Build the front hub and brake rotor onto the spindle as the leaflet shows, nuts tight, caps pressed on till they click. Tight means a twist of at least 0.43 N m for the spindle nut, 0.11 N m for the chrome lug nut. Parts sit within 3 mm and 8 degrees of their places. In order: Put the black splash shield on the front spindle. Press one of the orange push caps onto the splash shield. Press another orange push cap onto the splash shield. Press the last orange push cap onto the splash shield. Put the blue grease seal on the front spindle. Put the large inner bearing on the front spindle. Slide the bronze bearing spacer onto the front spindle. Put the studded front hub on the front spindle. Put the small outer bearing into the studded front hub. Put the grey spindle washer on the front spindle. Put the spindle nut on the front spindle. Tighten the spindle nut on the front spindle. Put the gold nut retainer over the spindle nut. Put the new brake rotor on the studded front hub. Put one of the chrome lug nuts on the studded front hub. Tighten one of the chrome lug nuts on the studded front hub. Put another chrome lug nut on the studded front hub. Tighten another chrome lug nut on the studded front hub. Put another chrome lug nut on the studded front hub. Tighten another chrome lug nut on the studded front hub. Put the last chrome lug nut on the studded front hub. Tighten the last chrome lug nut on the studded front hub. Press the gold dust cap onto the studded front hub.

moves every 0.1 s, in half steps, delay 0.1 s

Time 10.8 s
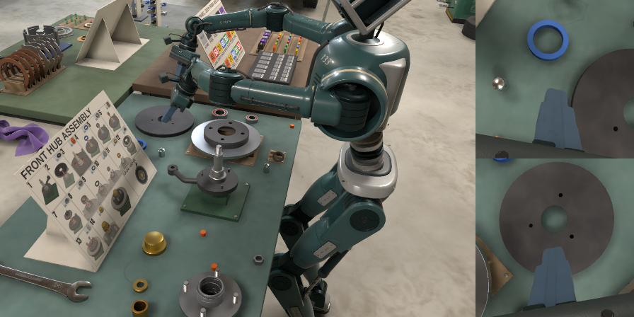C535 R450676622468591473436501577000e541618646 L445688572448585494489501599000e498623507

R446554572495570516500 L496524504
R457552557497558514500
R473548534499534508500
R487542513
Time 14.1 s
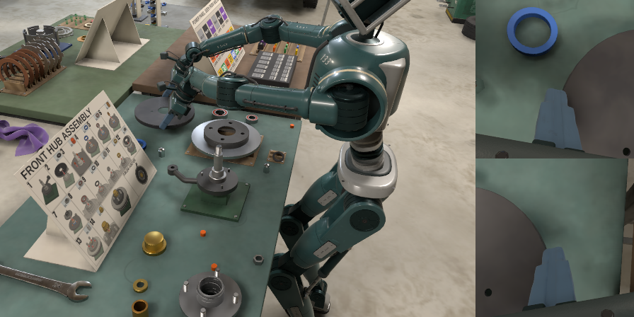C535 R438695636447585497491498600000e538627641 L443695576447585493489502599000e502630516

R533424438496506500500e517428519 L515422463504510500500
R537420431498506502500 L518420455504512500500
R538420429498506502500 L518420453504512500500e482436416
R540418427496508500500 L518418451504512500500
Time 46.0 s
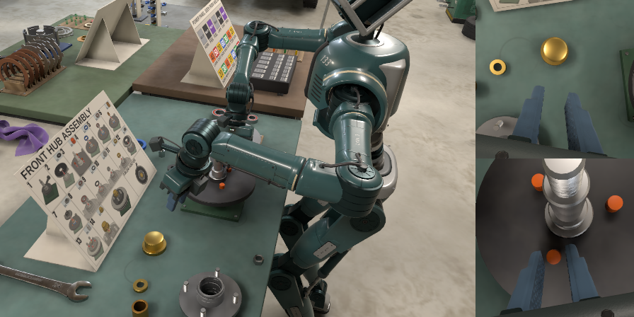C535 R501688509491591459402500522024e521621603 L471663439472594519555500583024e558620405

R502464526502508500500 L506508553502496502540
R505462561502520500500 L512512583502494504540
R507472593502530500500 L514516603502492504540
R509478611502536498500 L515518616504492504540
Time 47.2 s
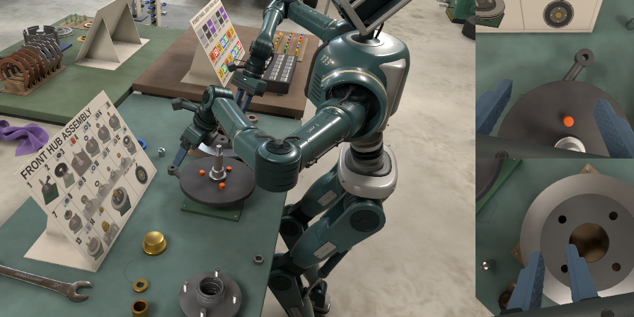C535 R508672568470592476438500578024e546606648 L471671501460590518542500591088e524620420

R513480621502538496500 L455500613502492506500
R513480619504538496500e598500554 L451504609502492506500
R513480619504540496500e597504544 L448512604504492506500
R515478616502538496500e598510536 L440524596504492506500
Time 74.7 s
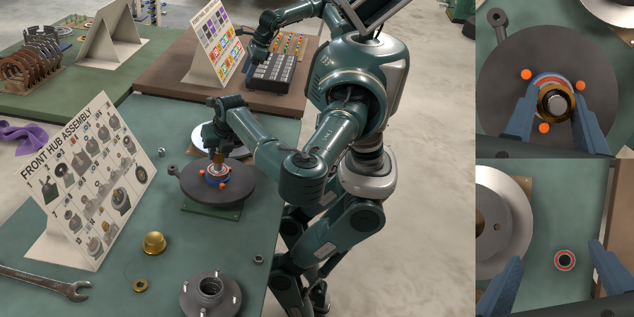C535 R514664617466594496488500599070e588611669 L494674501487591540596501529033e535623413

L500534498
L500520500
L500506500
hold
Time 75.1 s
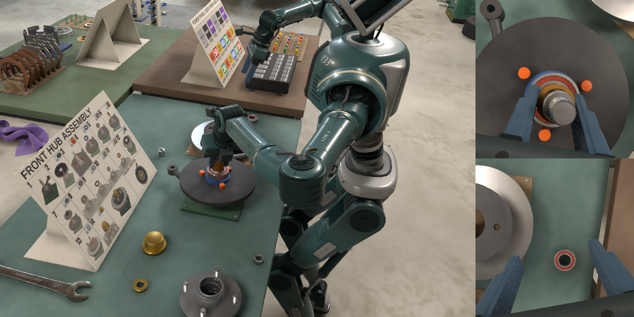C535 R514664617466594496488500599070e588611669 L494679501487591540596501529033e535623413

hold
L500504498498500500510
L500502498
hold
hold
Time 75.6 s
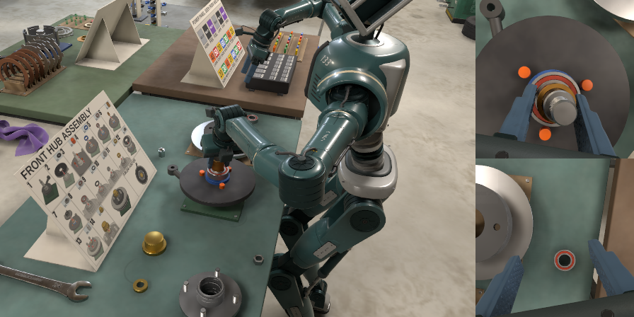C535 R514664617466594496488500599070e588611669 L494679501488591539596501529043e535624413

hold
hold
hold
L500476500
L500454500
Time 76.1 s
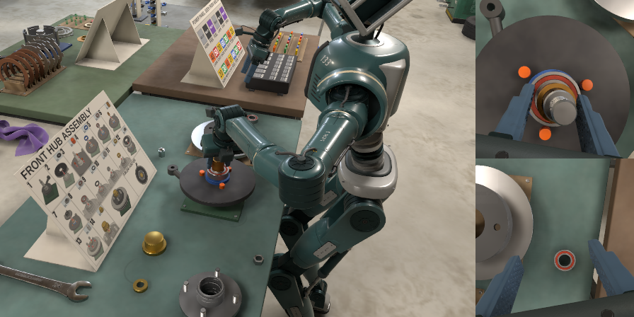C535 R514664617466594496488500599070e588611669 L494679501488591539596501529043e535623413

L498440494
L499438484500500500531
L499446462500496500500
L499460438500492500500
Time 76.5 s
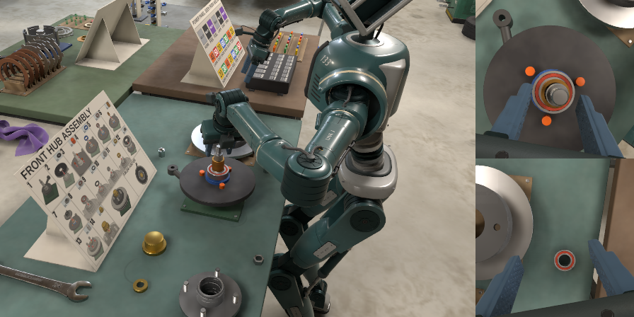C535 R514664617466594496488500599070e588611669 L494666498487591539596501529052e537621412

L499484412500490500500
L500508394500488500500
L501524384500488498500
L499528382500488498500e594496483
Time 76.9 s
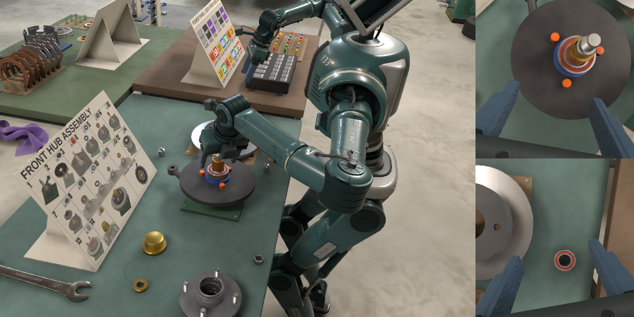C535 R514664617466594496488500599070e588611669 L494664479484591538593501537074e553619406

L499528382500488500500e585500491
L499528382500486500500
L501528382500486500500
L501528382500488500500
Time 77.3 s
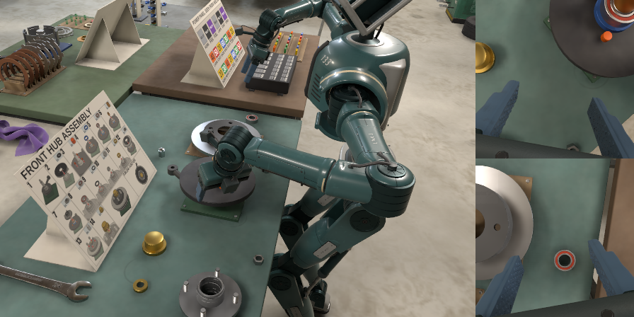C535 R514664617466594496488500599070e588611669 L494671450480591537588500547074e575618404

L499526384500488500500e534500503
L499528384498488500500e524506502
L499528382498488500500e516506501
L501528386500488500500e506502500
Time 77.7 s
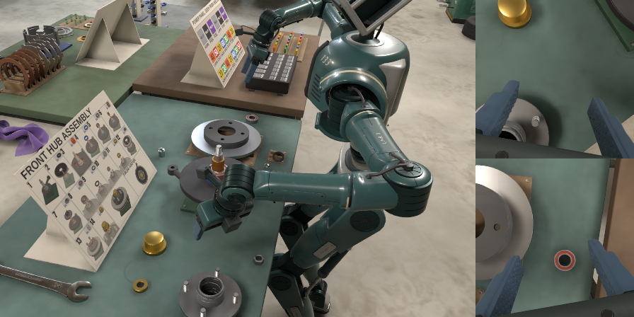C535 R514664617466594496488500599070e588611669 L494676428477591536585500553074e580618404

L500530400500488500500e498502500
L501534416498490500500e492506497
L500538446498494500500
L500538476
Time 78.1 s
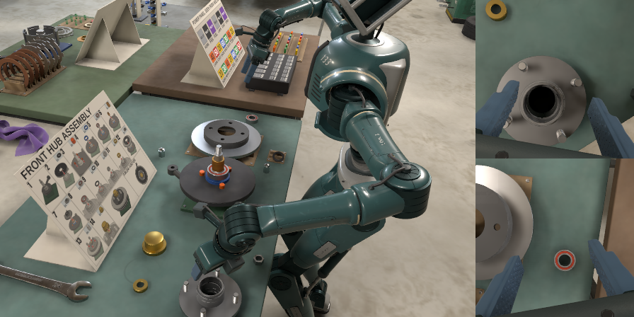C535 R514664617466594496488500599070e588610669 L494684407475591534580500560074e580619404

L501526492
L500510498
hold
hold
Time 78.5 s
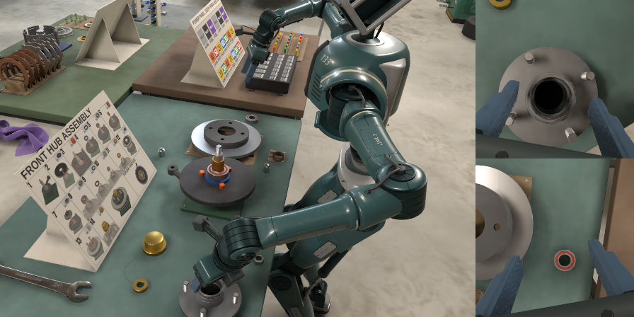C535 R514664617466594496488500599070e588610669 L494687406475591534580500560074e579620404

L498512500
L496526500500498500500
L496532500
L498532500
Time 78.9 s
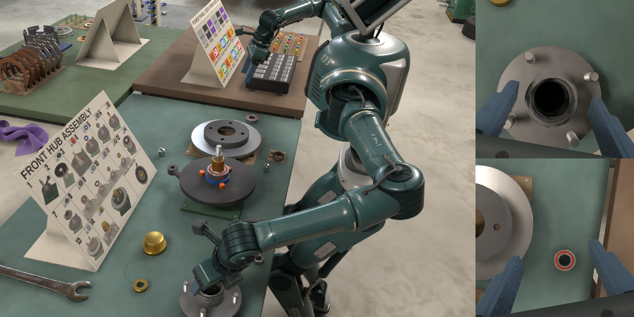C535 R514664617466594496488500599070e588610669 L493691406474591533580500561074e578620404

L500532500
L500528500
L500518500
hold
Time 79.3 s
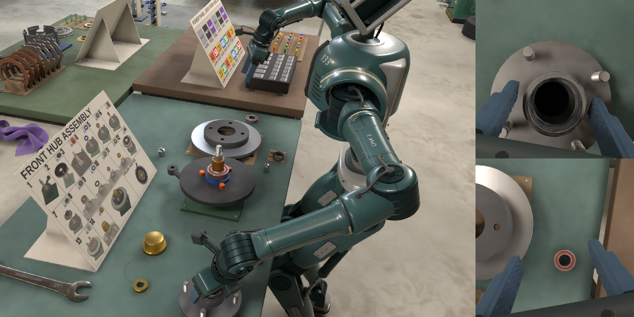C535 R514664617466594496488500599070e588610669 L493697406474591533580500561074e575620404

hold
L500500500500500500475
hold
hold
hold
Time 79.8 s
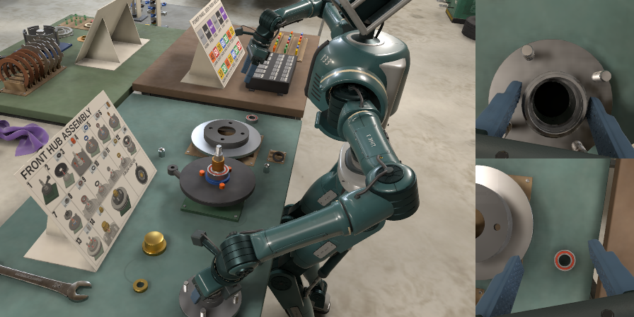C535 R514664617466594496488500599070e588610669 L493698406474591534580500561062e575620404

L500498500
hold
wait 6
L500476502
L500452504
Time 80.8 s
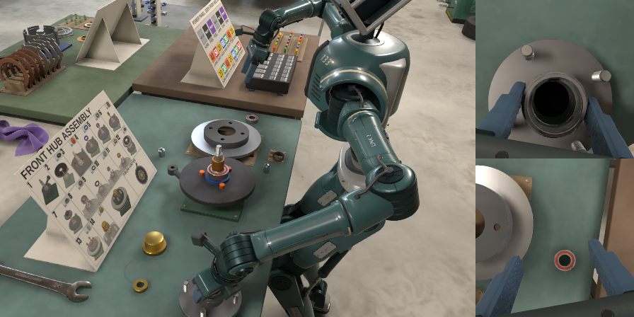C535 R514664617466594496488500599070e588610669 L494697406475591533580500561061e575620404

L497428512500504502500
L498406520502508502500e518500501
L501398538502522502500
L500396556502536504500
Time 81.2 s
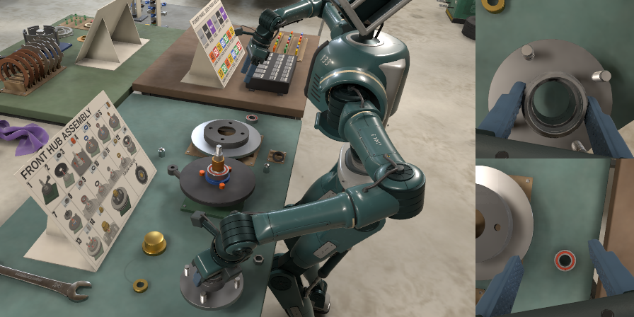C535 R514664617466594496488500599070e588610669 L494682410478591535584499554061e578619404

L500396574502544502500
L500396580502546502500
L501400586502548502500
L501408590504548502500e458506499
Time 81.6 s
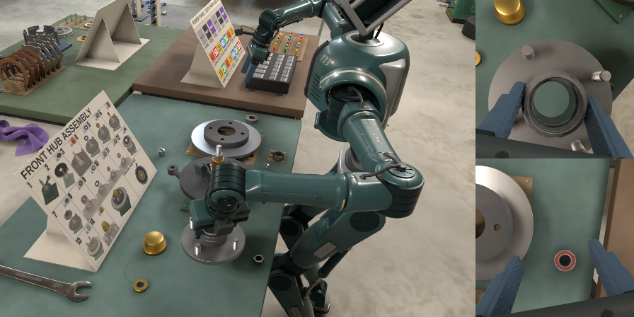C535 R514664617466594496488500599070e588610669 L494663426491591540597499523061e574618404

L500420598504548502500e448508500
L502434604502548502500e440504503
L503448613502548500500e431500507
L503462615502548500500
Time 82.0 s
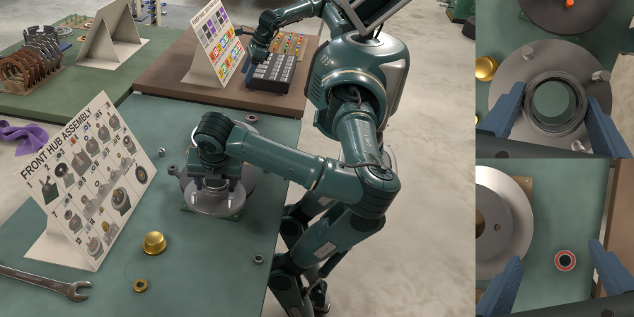C535 R514664617466594496488500599070e588610669 L494651448505591541599499488061e561619404

L501470618502548500500
L501474614502546500500
L503474615502544500500
L503476615502546500500
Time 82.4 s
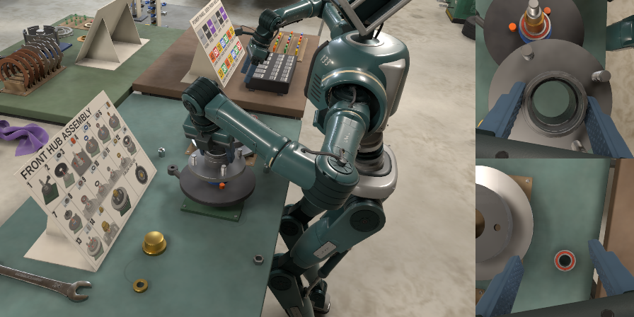C535 R514664617466594496488500599070e588610669 L495648470518591538591499458061e547618408

L501482612502546500500e402490553
L502492606502548500500
L500506582502538500500
L500520556502526500500
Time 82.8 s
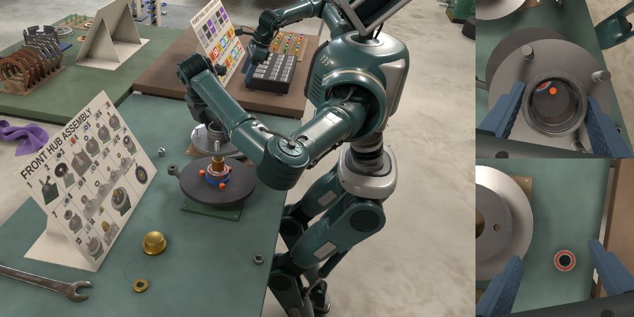C535 R514664617466594496488500599070e588611669 L495648495530591529569500428061e522617421

L499530534502512500500
L500534522
L501536512
L500536506500500498500
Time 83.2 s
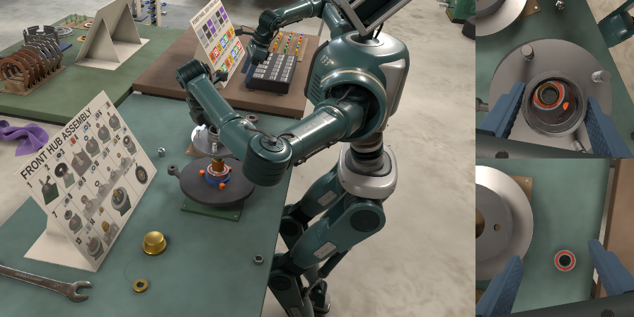C535 R514664617466594496488500599070e588611669 L495656500532591528565500424061e519620424

L500536500
L500528498
L500512498
hold
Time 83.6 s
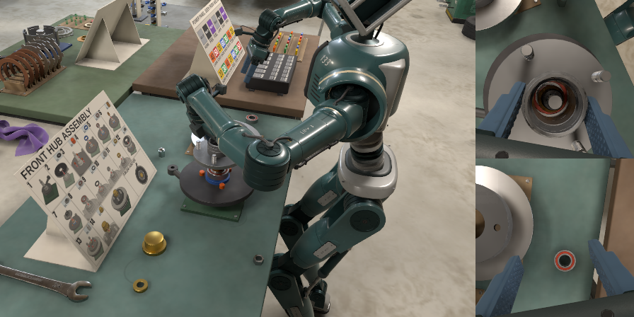C535 R514664617466594496488500599070e588611669 L495665501532591527565500424061e519623424

L500488500
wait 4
L502490500
hold
hold
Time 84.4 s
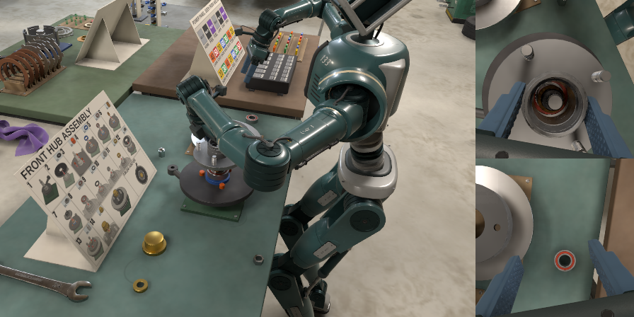C535 R514664617466594496488500599070e588611669 L495665501532591527565500424061e519623424

L500488500
hold
L500494500
L500506500
L500516498
L500518498
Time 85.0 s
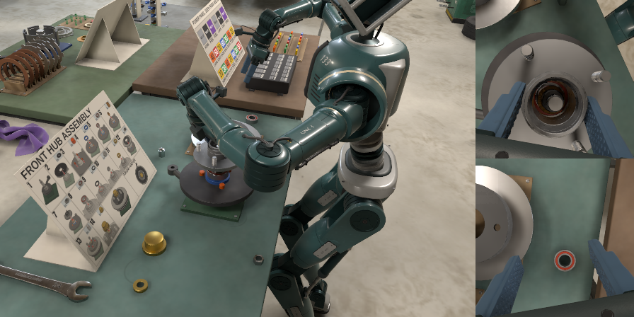C535 R514664617466594496488500599070e588611669 L495667501532591527565500424061e519623424

L500514498
L500508500
L500502500
hold
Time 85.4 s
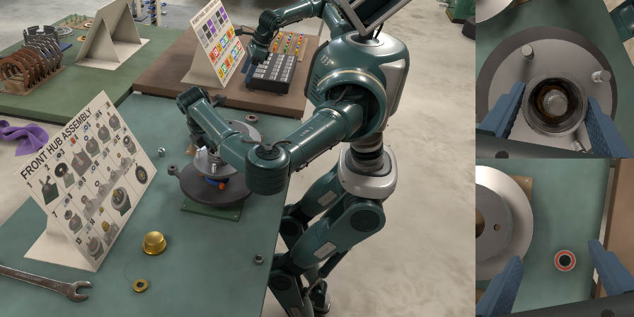C535 R514664617466594496488500599070e588611669 L495672501532591527565500424061e520625424

hold
hold
L500504500e502494496
L500516500
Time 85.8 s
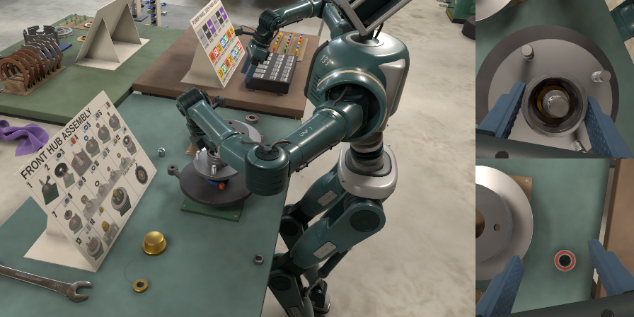C535 R514664617466594496488500599070e588611669 L495673501532591527565500424061e519625424

L500510498
L500504498
hold
hold
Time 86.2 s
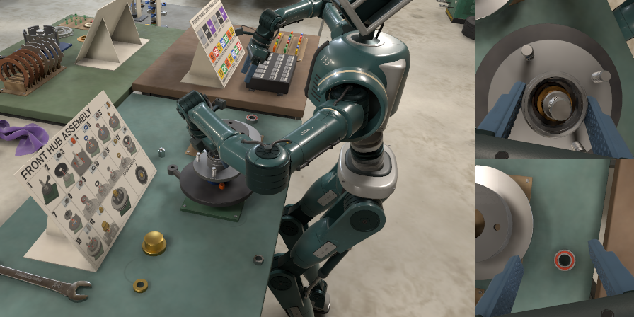C535 R514664617466594496488500599070e588611669 L495675501532590528565500424061e519625424

L500496498
L502500498500500500510
L502498498500500500508
R500498500
hold
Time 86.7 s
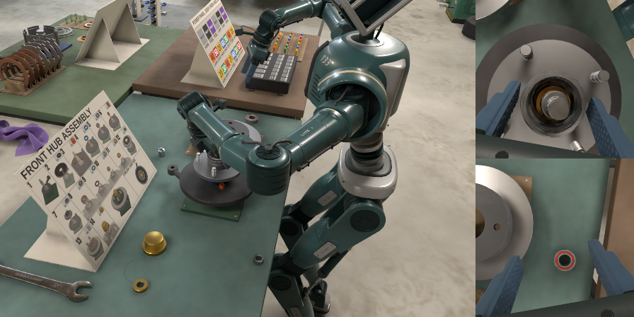C535 R514664617466594496488500599070e588611669 L495675501532590528565500424069e520625423

hold
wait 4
L498500500
hold
hold
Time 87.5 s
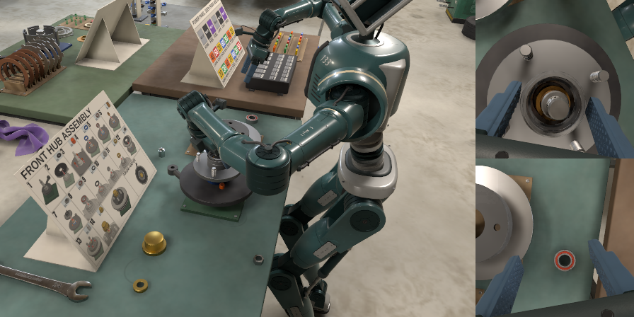C535 R514664617466594496488500599070e588611669 L495675501532590528565500424069e520625424

hold
R504522500500494502495 L500480500
R510546501498486504500 L498458498
R518576503498476506500 L497444490
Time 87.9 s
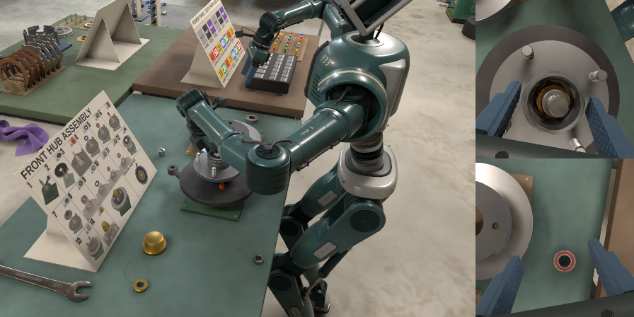C535 R515668617465594494484500599070e590613670 L495671501532590528565500424069e520624424

R524596504497470508500 L492442477498494500500
R526604504497468508500 L483450459498466502500
R526600504497468508500 L473462440498434502500
R522582502498474506500 L466476417496414502500
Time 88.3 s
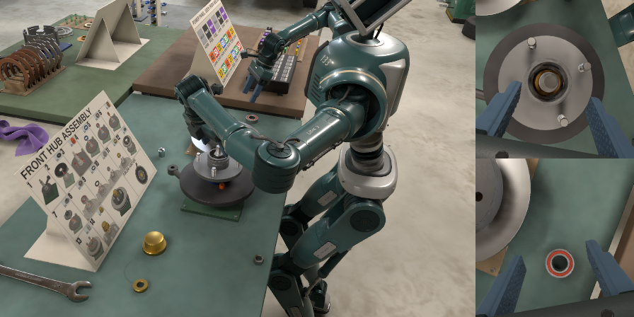C535 R520690618463592485461500592065e598620670 L492660492524591534582500443069e527621418

R514554501498484504500 L461490405496410502500
R506528502500492502500 L456498394494406502500
L456502390494406502500
L457504388494406502500
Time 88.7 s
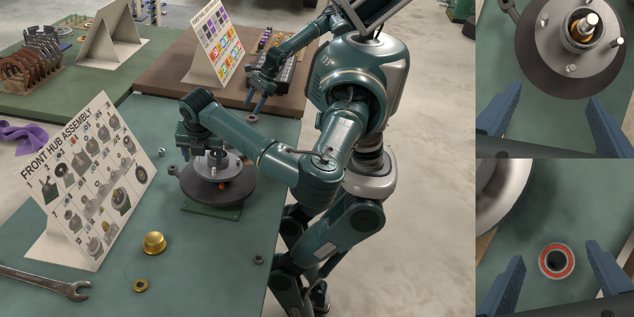C535 R522697619462591481454500589065e599622670 L484659473501592539600500499069e541620410

L459508388494408500500
L458514390496408498500
L462518395496412498500
L472518416496428498500
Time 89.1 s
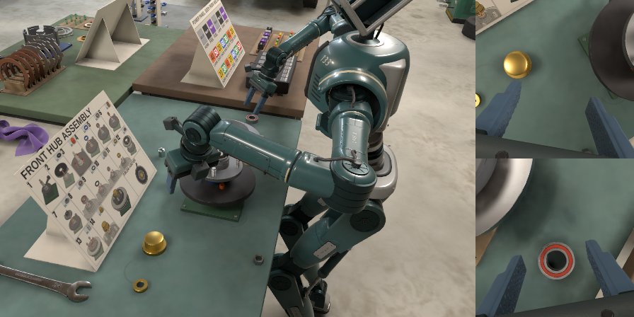C535 R522697619463591481454500589065e599622670 L474661447476594526573499569069e556618405

L482514442496452500500
L488508469498474500500
hold
L500500500
